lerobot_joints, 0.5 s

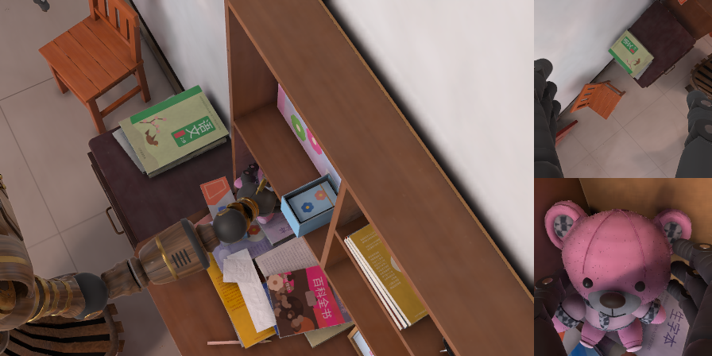R joints 18 -6 79 30 -49 47, 721 -80 183, 72 46 -53, 54 -84 0, 98, tips 0 -61 145, 23 55 146, 0 55 147, -23 52 146. L joints 29 108 130 -70 79 -98, 419 373 604, 42 -8 -91, -68 -69 -25, 126, tips 0 76 145, 23 -74 147, 0 -74 147, -23 -74 147. Torso joints 840. Camera 341 -761 1874, 19 37 -91, 90 -43 2
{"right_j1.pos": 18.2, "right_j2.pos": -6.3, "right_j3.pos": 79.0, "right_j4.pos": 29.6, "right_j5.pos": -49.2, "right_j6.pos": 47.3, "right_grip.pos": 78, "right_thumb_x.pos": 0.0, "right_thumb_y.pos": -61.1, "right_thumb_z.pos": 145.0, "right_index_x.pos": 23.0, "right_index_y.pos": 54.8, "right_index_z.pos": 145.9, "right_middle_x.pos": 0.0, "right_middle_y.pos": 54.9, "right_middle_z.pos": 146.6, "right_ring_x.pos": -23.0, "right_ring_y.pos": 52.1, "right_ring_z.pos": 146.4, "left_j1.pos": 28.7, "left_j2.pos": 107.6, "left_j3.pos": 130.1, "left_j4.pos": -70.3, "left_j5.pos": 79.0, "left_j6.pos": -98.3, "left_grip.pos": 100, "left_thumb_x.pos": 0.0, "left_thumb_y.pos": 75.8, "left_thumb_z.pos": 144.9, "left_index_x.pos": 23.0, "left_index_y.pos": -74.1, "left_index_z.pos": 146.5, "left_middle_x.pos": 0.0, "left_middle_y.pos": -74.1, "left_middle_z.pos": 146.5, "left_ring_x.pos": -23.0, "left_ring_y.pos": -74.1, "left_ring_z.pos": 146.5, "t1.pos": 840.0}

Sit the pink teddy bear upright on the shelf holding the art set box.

{"right_j1.pos": 18.5, "right_j2.pos": -6.4, "right_j3.pos": 78.4, "right_j4.pos": 29.6, "right_j5.pos": -48.9, "right_j6.pos": 47.1, "right_grip.pos": 54, "right_thumb_x.pos": 0.0, "right_thumb_y.pos": -50.8, "right_thumb_z.pos": 144.9, "right_index_x.pos": 23.0, "right_index_y.pos": 43.5, "right_index_z.pos": 146.7, "right_middle_x.pos": 0.0, "right_middle_y.pos": 44.2, "right_middle_z.pos": 146.6, "right_ring_x.pos": -23.0, "right_ring_y.pos": 41.7, "right_ring_z.pos": 146.4, "left_j1.pos": 28.7, "left_j2.pos": 107.6, "left_j3.pos": 130.1, "left_j4.pos": -70.3, "left_j5.pos": 79.0, "left_j6.pos": -98.3, "left_grip.pos": 100, "left_thumb_x.pos": 0.0, "left_thumb_y.pos": 75.8, "left_thumb_z.pos": 144.9, "left_index_x.pos": 23.0, "left_index_y.pos": -74.1, "left_index_z.pos": 146.5, "left_middle_x.pos": 0.0, "left_middle_y.pos": -74.1, "left_middle_z.pos": 146.5, "left_ring_x.pos": -23.0, "left_ring_y.pos": -74.1, "left_ring_z.pos": 146.5, "t1.pos": 840.0}
